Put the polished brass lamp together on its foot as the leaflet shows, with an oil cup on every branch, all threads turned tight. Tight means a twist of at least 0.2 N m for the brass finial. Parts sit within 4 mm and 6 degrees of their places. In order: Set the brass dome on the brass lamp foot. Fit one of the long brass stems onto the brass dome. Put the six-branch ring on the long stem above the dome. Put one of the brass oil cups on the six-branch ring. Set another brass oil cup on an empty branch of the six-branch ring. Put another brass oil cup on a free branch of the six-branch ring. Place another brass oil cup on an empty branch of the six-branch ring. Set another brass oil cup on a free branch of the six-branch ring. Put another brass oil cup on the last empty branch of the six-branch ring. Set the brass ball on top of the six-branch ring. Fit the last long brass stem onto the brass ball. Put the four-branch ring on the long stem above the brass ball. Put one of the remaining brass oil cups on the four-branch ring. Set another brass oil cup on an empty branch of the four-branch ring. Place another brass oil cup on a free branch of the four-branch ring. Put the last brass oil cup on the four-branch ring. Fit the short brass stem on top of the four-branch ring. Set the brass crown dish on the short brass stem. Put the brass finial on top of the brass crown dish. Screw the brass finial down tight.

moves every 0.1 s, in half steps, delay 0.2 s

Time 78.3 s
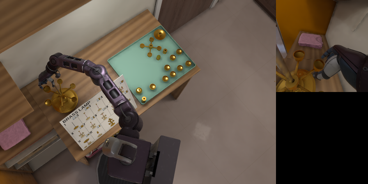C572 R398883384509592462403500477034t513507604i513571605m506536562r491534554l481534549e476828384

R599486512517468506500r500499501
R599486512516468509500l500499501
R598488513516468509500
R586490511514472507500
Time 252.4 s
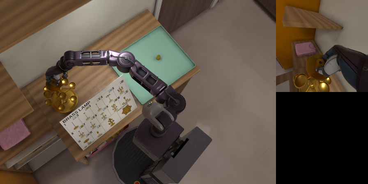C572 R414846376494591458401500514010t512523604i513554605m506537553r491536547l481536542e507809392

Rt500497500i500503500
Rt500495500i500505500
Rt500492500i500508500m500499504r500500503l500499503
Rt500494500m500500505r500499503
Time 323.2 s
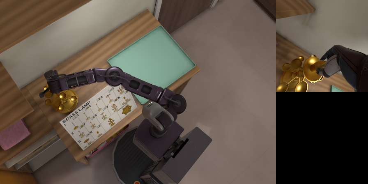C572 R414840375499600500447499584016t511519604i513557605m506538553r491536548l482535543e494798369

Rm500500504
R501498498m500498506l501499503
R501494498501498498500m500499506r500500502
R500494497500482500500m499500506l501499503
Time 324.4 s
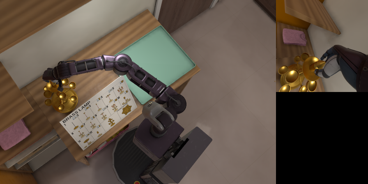C572 R414839375501600500400501500021t513517604i513562605m505537564r491534556l482532550e502802386

R501500496499442502500
R501498496502468501500
hold
hold
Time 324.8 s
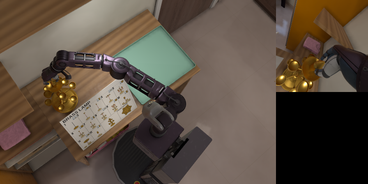C572 R414839375500600499409500458020t513517604i513562605m505537563r491534556l482532550e500804382

hold
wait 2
R501500498t500504500i500496500
hold
R500502500
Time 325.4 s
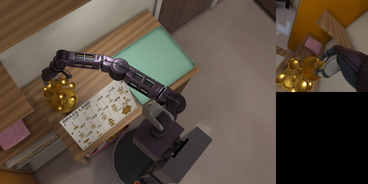C572 R414839375500600500410500455019t513517604i513561605m506537562r491534556l482532550e499805381

R501504498t500503500i500497500
Rt500503500i500497500
R501502498t500498500
Ri500497500
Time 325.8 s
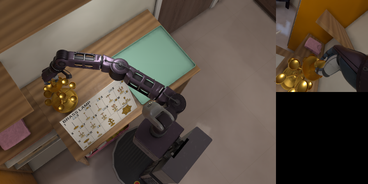C572 R414840375500600500410500455014t513521604i513557605m506537562r491534556l482532550e499805381

R501500498500502500500t500505499i500495499
R501500498500516500500t502521494i503482494m500500498r500500498l500501499
R501500498500530500500t503533487i505471486m500500497l501500498
R503498497500536500500t504534484i505469483r500500497e519486524
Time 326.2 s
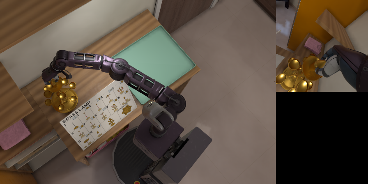C572 R414840375500600500410500457012t513521604i513555605m506537562r491534556l482532550e499805381

R503496497499538502500t505533484i505470483m500500497l501500498
R501496496500540500500t506530486i504472485r500500498l500500498
R501494496500540500500t506523491i502479490m500500497r500500498l500500498
R500494497502538501500t508525490i503477489r500500498l500500498
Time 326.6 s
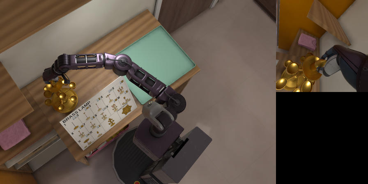C572 R414841375500600500401500486007t509526603i514552604m506537559r491533553l483533547e503803387

R500496497502536501500t510528488i503474487m500500497r500500498
R501496496500524500500t511531485i502471484r500500498l500501498
Rt513533484i504470483m500500498r500501498
Rt513533483m500500498r500501498
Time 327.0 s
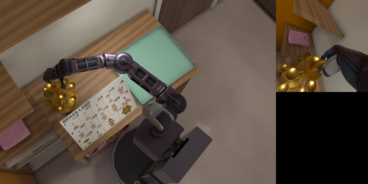C572 R414841375500600500400500509007t507526603i514552604m506537555r492533550l482533545e503800387

Rt514533483m500500498l500501499
hold
R500494497501510498500
R500494497501526498500t514533483r500501499l500501499e492480485
R500496497501538498500
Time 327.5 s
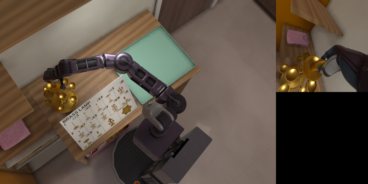C572 R414841375499600499400500509006t508526603i514552604m506537553r492534548l482534543e503800387

R500496497501542498500
R500496497500542500500t515534482i505471484r500501499e487498481
R500496497500544500500e483512480
R500494497501536498500
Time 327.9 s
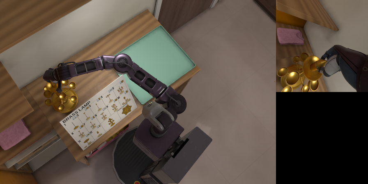C572 R414841375500600500405500531007t508525603i515552604m506537553r492535547l481535543e502797384

Rt517534482
R500494497503506500500
hold
R501494498500502500500t517535481i505472485
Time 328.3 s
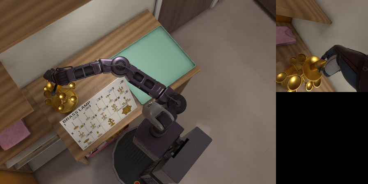C572 R414841375500600500414500551007t507525603i514551604m506537553r492536547l481535542e500798381

hold
hold
Rt513528489i503478490
Rt506510498i501492498
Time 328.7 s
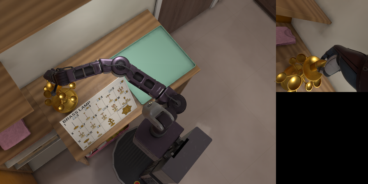C572 R414841375500600500414500552007t508525603i514552604m506537553r492536547l481535542e500798382

Rt500499500i500501500
Rt500497500i500503500
Rt501496500i500505500
Rt503486500i499515501m500499504r500500503l500499503
Rt505486500i498518500m500500505r500499503l501497503
Rt504491500i499510500m500500505r500498506l500499504
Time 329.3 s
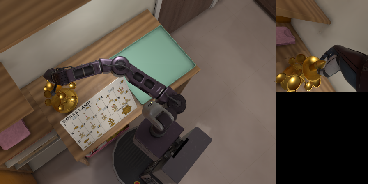C572 R414840376500600500415500552014t508520604i515556605m506537553r492536547l481535542e500798381

Rt502498500i499501500m500500505r500499504
Rt501502500m500499504r500500503l500500501
R501496498r500500502l500500501
R500478497m499500502l500500501
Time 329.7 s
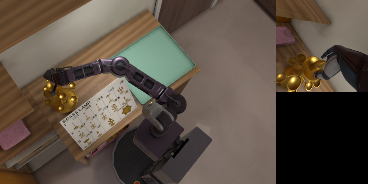C572 R414840375500600500415500552032t512509604i513569605m506537559r492534552l482534546e500798381

R503456497r500500502
R507442495l501499503
R518440494r500500501
R544458488
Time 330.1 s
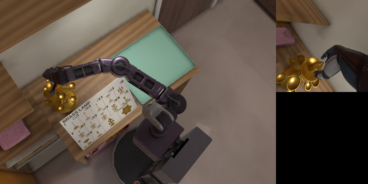C572 R414836375500600500415500552029t513511604i513567606m505536562r492534554l481534548e500796381

R571476482e553446546
R593486477e570422544
R603490475e574422537
R588492478e561440524
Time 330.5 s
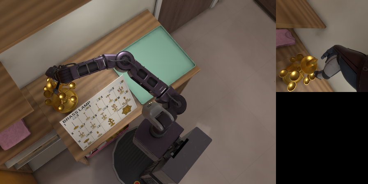C572 R422827373499600500415499552028t513511604i513567606m505536562r492534555l482533550e506788386

R560494483e542456510
R530498489e521476503
Re506490500
hold
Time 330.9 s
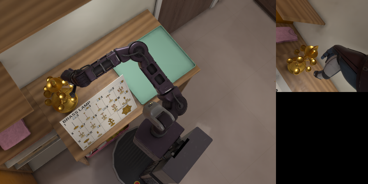C572 R439825370499600500415499552028t513511604i513567606m505536562r492534555l482533550e519775391

hold
hold
hold
hold
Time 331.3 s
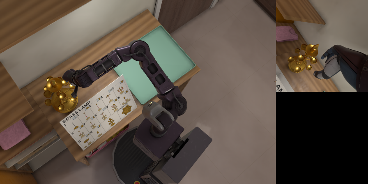C572 R441825369500600500415500552028t513511604i513567606m505536562r492534555l482533550e519773391

hold
hold
hold
hold
